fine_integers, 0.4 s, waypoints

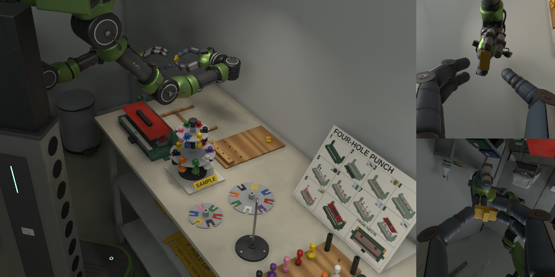R 584 -342 1074, -8 98 -19, -89 -16 -42, 28, tips 0 -25 145, 12 18 145, -12 23 146. L 583 -286 1068, 2 -98 19, 17 -18 -97, 46, tips 0 32 146, 12 -31 147, -12 -31 147. Base. Camera -1244 -863 2038, 79 17 -58, 22 -97 2
58432,-34203,107384,-16048,9246,8697,2765,0,-2453,14523,1151,1766,14528,-1151,2277,14620,58296,-28598,106821,1391,19081,-23012,4567,0,3218,14551,1152,-3059,14678,-1152,-3060,14660,0,0,0

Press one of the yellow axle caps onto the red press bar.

58447,-34190,107382,-16051,9249,8697,1297,0,-1918,14376,1152,1843,14539,-1152,1439,14380,58314,-29875,107160,1551,19162,-23119,3590,0,2718,14551,1151,-2559,14678,-1151,-2560,14660,12,5,2
